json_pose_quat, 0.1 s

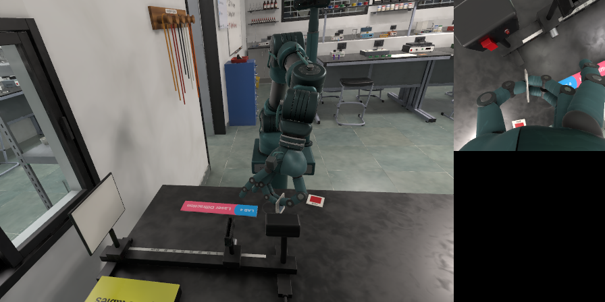R 724 8 1027, 33 -20 -92, -45 -89 4, 0, tips 0 -13 128, 35 87 140, 12 4 131, -12 4 131, -35 87 140. Camera 1201 -7 1437, -86 -19 -47, -17 98 -9
{"arm": {"position": [0.724, 0.008, 1.027], "rotation": [0.061, 0.955, -0.222, 0.185], "gripper": 0.000, "thumb": [0.000, -0.013, 0.128], "index": [0.035, 0.087, 0.140], "middle": [0.012, 0.004, 0.131], "ring": [-0.012, 0.004, 0.131], "little": [-0.035, 0.087, 0.140]}}

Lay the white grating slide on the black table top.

{"arm": {"position": [0.688, 0.063, 0.989], "rotation": [0.026, 0.950, -0.249, 0.187], "thumb": [0.000, -0.011, 0.127], "index": [0.035, 0.087, 0.141], "middle": [0.012, 0.002, 0.129], "ring": [-0.012, 0.002, 0.129], "little": [-0.035, 0.087, 0.141]}}
